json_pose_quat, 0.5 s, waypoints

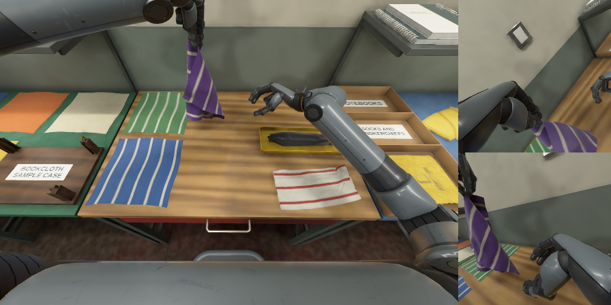R 598 -92 908, -1 77 -64, 98 14 15, 42, tips 16 17 124, 26 76 125, 6 76 125, -13 40 67. L 618 84 1104, 17 0 -99, -94 31 -16, 0, tips 15 -42 124, 24 -48 124, 6 -49 125, -14 -43 56. Base. Head 0 55. Camera 123 0 1305, 57 0 -82, 0 -100 0
{"right": {"position": [0.598, -0.092, 0.908], "rotation": [0.272, -0.570, -0.703, -0.329], "gripper": 0.042, "thumb": [0.016, 0.017, 0.124], "index": [0.026, 0.076, 0.125], "middle": [0.006, 0.076, 0.125], "ring": [-0.013, 0.040, 0.067]}, "left": {"position": [0.618, 0.084, 1.104], "rotation": [0.069, -0.587, 0.805, -0.051], "gripper": 0.000, "thumb": [0.015, -0.042, 0.124], "index": [0.024, -0.048, 0.124], "middle": [0.006, -0.049, 0.125], "ring": [-0.014, -0.043, 0.056]}, "base": [0.000, 0.000, 0.000], "head": [-0.001, 0.959]}

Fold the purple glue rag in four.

{"right": {"position": [0.596, -0.091, 0.909], "rotation": [0.312, -0.595, -0.658, -0.340], "gripper": 0.043, "index": [0.026, 0.075, 0.125], "middle": [0.006, 0.077, 0.125], "ring": [-0.013, 0.040, 0.066]}, "left": {"position": [0.614, 0.084, 1.116], "rotation": [0.074, -0.604, 0.791, -0.056], "gripper": 0.001, "thumb": [0.019, -0.063, 0.115], "index": [0.023, -0.037, 0.119], "middle": [0.006, -0.040, 0.120], "ring": [-0.013, -0.042, 0.056]}}
